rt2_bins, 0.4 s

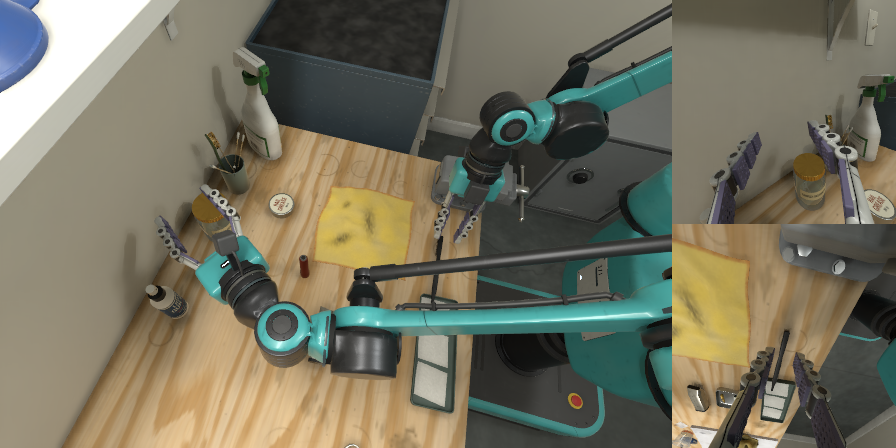R 479 -8 871, 0 30 -95, -100 0 0, 30. L 925 166 1023, 82 -56 -10, -55 -83 11, 70. Camera 650 376 1498, 9 -47 -88, -97 -26 4

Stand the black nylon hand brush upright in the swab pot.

0 129 129 122 128 128 128 189 128 128 128 128 128 128 101
